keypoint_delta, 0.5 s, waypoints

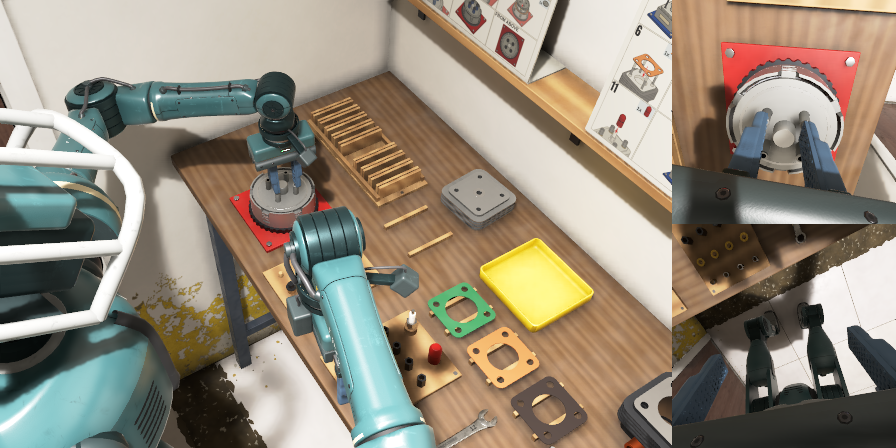R -11 759 460, 0 100 -1, 32 -1 -95, 110. L -97 953 939, 3 100 3, -93 4 -37, 30. Base. Camera 1047, 0 75 66, 100 0 0

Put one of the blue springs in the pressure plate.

R502500495499499501499501501 L559522405492498523497502467 B500499499
